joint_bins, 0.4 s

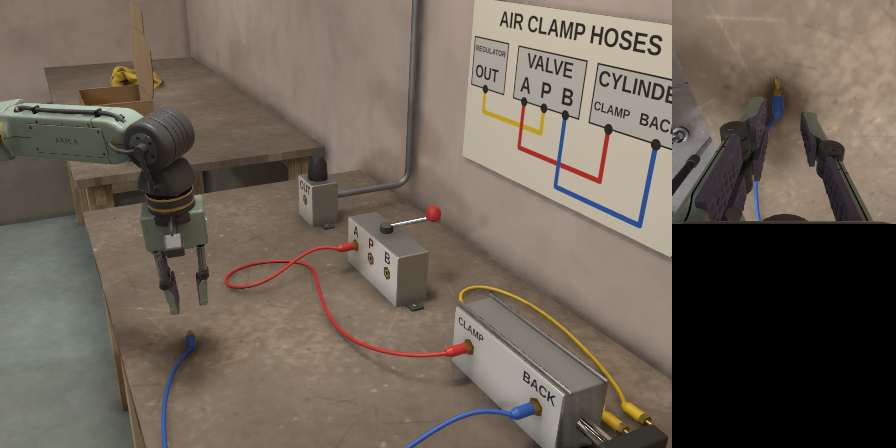R joints -93 105 70 136 -109 -93 -123, 529 126 91, 7 8 -99, 97 -23 6, 29. Torso joints 562. Base. Camera 371 -741 579, 38 83 -40, 91 -42 0

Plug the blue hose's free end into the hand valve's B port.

127 128 128 128 128 127 127 61 128 128 128 128
